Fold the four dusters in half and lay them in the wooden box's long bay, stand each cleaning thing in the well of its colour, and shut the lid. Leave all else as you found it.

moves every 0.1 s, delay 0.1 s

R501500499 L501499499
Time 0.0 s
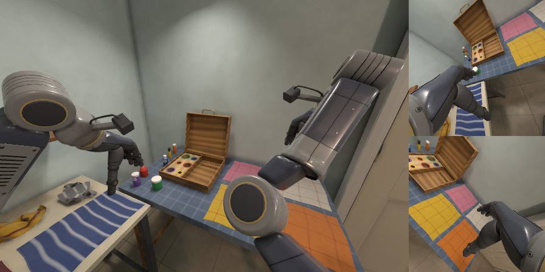C521 R569550347501600500513500599096t515488623i521606624m504606625r487607622l472604602e522552297 L448559330500600500487500401096t515512623i521394624m504394625r487393622l472396602e390561290 E507521

E498510
E495534
R501499498 E489568
E484599
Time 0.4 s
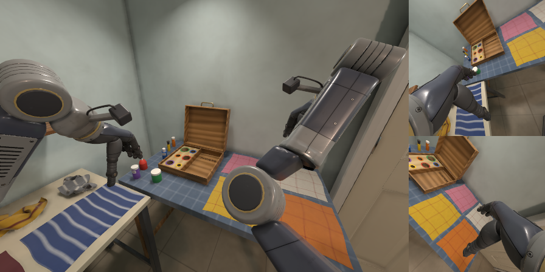C526 R568548349501600500512500599096t515488623i521606624m504606625r487607622l472604602e521550298 L446557330500600500488500401096t515512623i521394624m504394625r487393622l472396602e389559289 E506526

E481619
E481622
E483608
E487578
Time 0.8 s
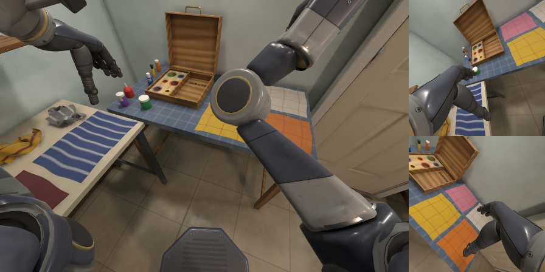C557 R557536359501600500503500600096t515488623i521606624m504606625r487607622l472604602e515538305 L438545331500600500497500400096t515512623i521394624m504394625r487393622l472396602e384548286 E501557

hold
hold
hold
hold
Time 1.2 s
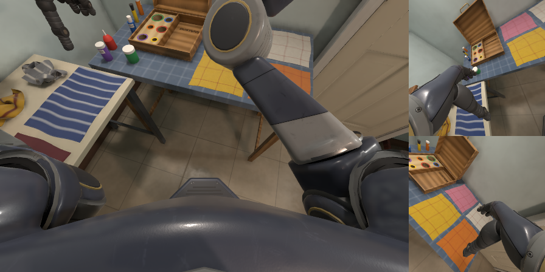C566 R554533364501600500501500600096t515488623i521606624m504606625r487607622l472604602e513536308 L435543332500600500499500400096t515512623i521394624m504394625r487393622l472396602e383545285 E500566

hold
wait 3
Re506509506
Re511514510
Re511511509
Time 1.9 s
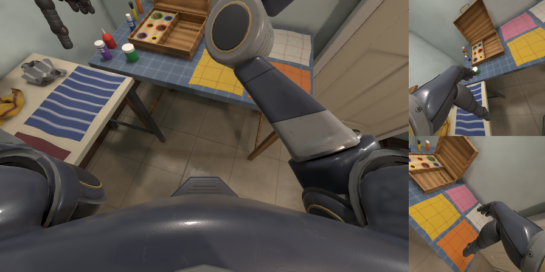C566 R554533364501600500501500600096t515488623i521606624m504606625r487607622l472604602e514537309 L435543332500600500499500400096t515512623i521394624m504394625r487393622l472396602e383545285 E500566

hold
hold
hold
B502501498
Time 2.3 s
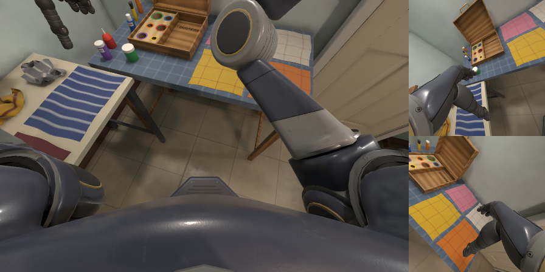C566 R554533364501600500501500600096t515488623i521606624m504606625r487607622l472604602e517540311 L435543332500600500499500400096t515512623i521394624m504394625r487393622l472396602e382545285 E500566

B507505491
B516510481
B526516471
B535521462
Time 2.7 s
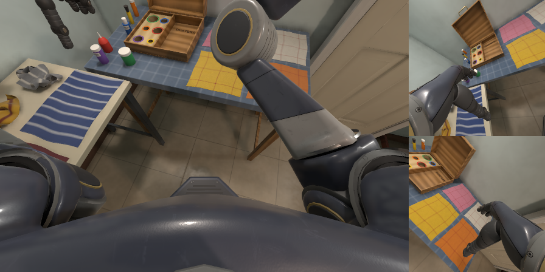C566 R554533364501600500501500600096t515488623i521606624m504606625r487607622l472604602e516540311 L435543332500600500500500400096t515512623i521394624m504394625r487393622l472396602e382545284 E500566

B542526454
B548528447
B552530442
L502499498 B555532438
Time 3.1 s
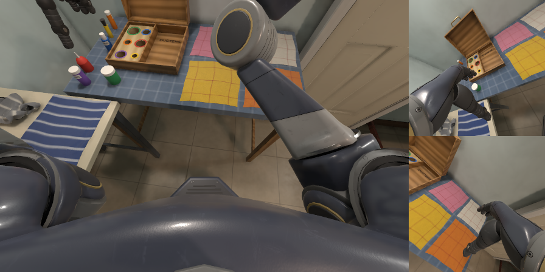C566 R554533364501600500501500600096t515488623i521606624m504606625r487607622l472604602e517540309 L435543332500600500499500400096t515512623i521394624m504394625r487393622l472396602e383545280 E500566

B556533436
B556532437
B555531440
B551530443
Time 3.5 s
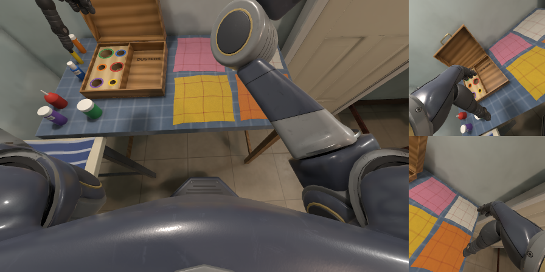C566 R554533364501600500501500600096t515488623i521606624m504606625r487607622l472604602e517540309 L435543332500600499500500400096t515512623i521394624m504394625r487393622l472396602e384545280 E500566

B546527448
B539523455
B532519464
B524515473
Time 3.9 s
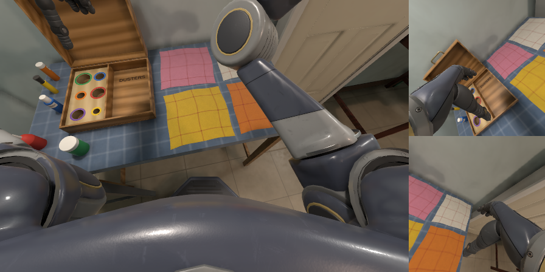C566 R554534363501600499501501600096t515488623i521606624m504606625r487607622l472604602e517540309 L436543331500600499499499400096t515512623i521394624m504394625r487393622l472396602e383545281 E500566

B515510483
hold
hold
hold
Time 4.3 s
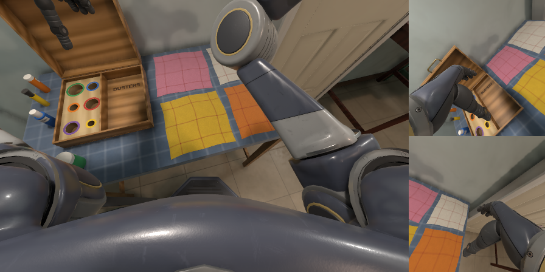C566 R554533363501600499501501600096t515488623i521606624m504606625r487607622l472604602e517540310 L435543331500600499499499400096t515512623i521394624m504394625r487393622l472396602e383545284 E500566

hold
hold
hold
hold
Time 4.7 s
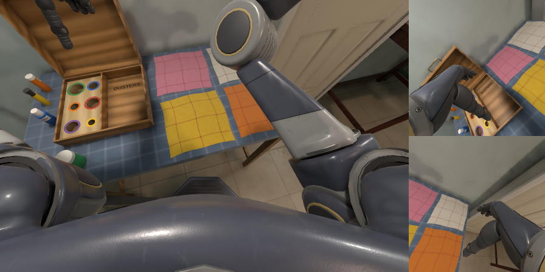C566 R554534364501600499501501600096t515488623i521606624m504606625r487607622l472604602e517540311 L435543332500600499500499400096t515512623i521394624m504394625r487393622l472396602e383545285 E500566

hold
hold
hold
E502498
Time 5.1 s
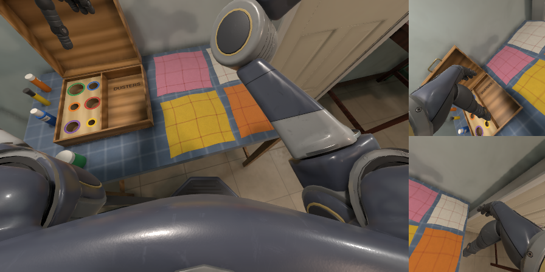C566 R554533364501600500501500600096t515488623i521606624m504606625r487607622l472604602e517540311 L435543332500600500499500400096t515512623i521394624m504394625r487393622l472396602e382545285 E500566

E514481
E533455
E549431
E553425
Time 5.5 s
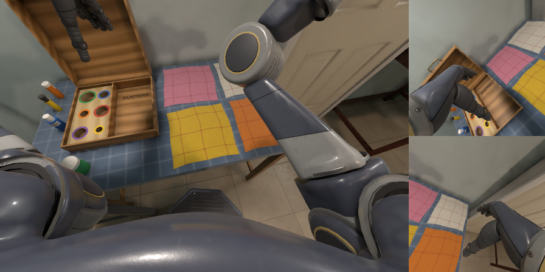C560 R564535357501600500509500600096t515488623i521606624m504606625r487607622l472604602e523542308 L443545335500600500492500400096t515512623i521394624m504394625r487393622l472396602e387547292 E504560

E540443
hold
hold
hold
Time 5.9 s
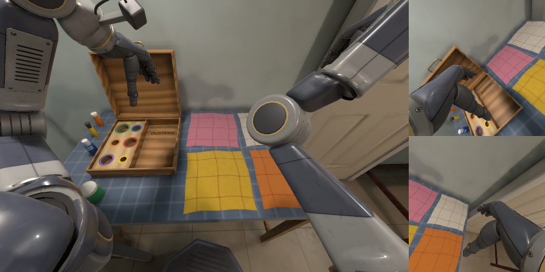C546 R584540341501600499525500597096t515488623i521606624m504606625r487607622l472604602e535546299 L461549339500600500475500403096t515512623i521394624m504394625r487393622l472396602e398551306 E514546

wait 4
R501499499
R502497499502500499500
R505494500504500498500e505504502
R507490501506501496500e508506503
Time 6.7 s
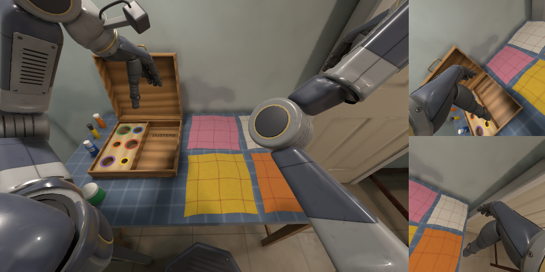C546 R584539341501600500525499597096t515488623i521606624m504606625r487607622l472604602e535546299 L461549339500600500475500403096t515512623i521394624m504394625r487393622l472396602e398552307 E514546

R509486502508501495500e512509504
R509483502510500493500e513509504
R509479503512499491500e515509504
R507475503514498490500e517512504
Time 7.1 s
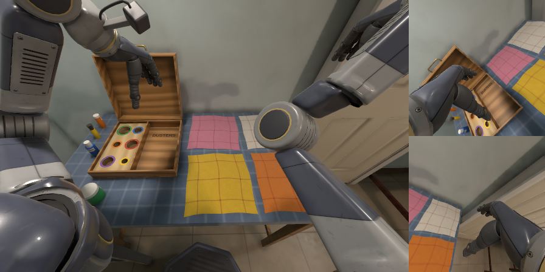C546 R588532343511598514525484595096t515488623i521606624m504606625r487607622l472604602e541550301 L461549339500600500475500403096t515512623i521394624m504394625r487393622l472396602e398552307 E514546

R504472503515498488500e521513504
R500471504515496486500e526516504
R494471504514494484500e527517503
R487473504514491483500e529516501
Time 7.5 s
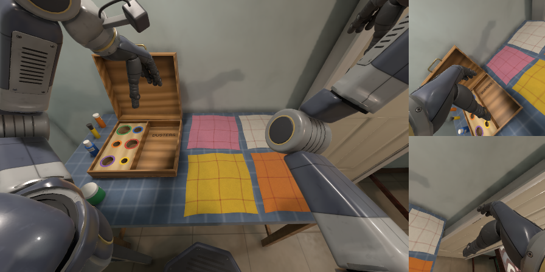C546 R590520346529589536514459590096t515488623i521606624m504606625r487607622l472604602e552557302 L461550339500600500475500403096t515512623i521394624m504394625r487393622l472396602e398552307 E514546

R478478505513489481500e529519499 Le501503501
R470484507511487480500e532519497
R461492507508483480500e533518495
R454505507504481480500e533518493
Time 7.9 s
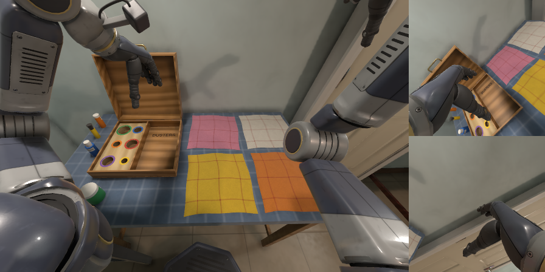C546 R581511350544572554489445583096t515488623i521606624m504606625r487607622l472604602e562563302 L461550339500600500475500403096t515512623i521394624m504394625r487393622l472396602e398552307 E514546

R448518506501479481500e531520492
R445532505497477482500e530520490
R444546501493475484500e531518487
R445558495489475486500e531517485
